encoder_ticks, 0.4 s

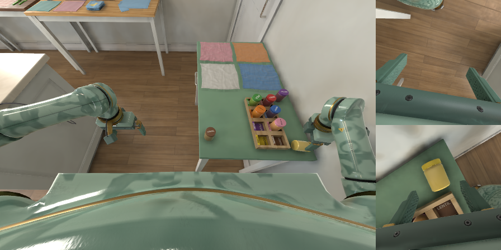R joints -4 41 15 108 151 142 49, 307 -526 920, -8 -28 -96, -95 32 -2, 77. L joints 53 60 -71 131 100 -110 103, 321 242 964, 0 0 -100, -1 100 0, 110. Torso joints 415. Base. Head 0 62. Camera 106 0 1433, 47 0 -88, 0 -100 0
2001,2513,2220,3278,3763,3659,2611,77,2650,2728,1245,3536,3183,797,3225,110,415,0,0,2048,2048,2752

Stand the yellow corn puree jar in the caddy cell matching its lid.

1999,2427,2277,3245,3710,3553,2453,77,2648,2727,1244,3534,3181,799,3223,110,416,0,0,2048,2048,2752
